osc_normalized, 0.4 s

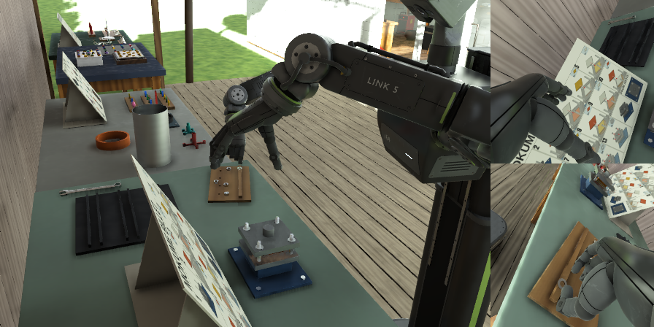R 471 -320 38, 0 0 -100, 12 99 0, 11, tips 15 22 91, 14 57 92, 6 36 62, -8 34 55, -19 34 49. L 539 271 312, 0 0 -100, -94 34 0, 81, tips 13 10 103, 18 -89 104, 3 -90 105, -11 -90 102, -24 -88 86. Base. Camera 641 927 619, -13 -90 -42, -99 15 0

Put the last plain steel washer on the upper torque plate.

[-0.001, 0.012, -0.039, 0.002, 0.005, 0.004, 0.72, 0.000, 0.000, 0.000, 0.000, 0.000, 0.000, 0.000, 0.000, 0.000, 0.000, 0.000, 0.000, 0.000, 0.000, 0.000, 0.000, 0.002, 0.000, 0.000, 0.000, 0.000, -1.00, 0.000, 0.000, 0.000, 0.000, 0.000, 0.000, 0.000, 0.000, 0.000, 0.000, 0.000, 0.000, 0.000, 0.000, 0.000, 0.000, 0.000, 0.000]
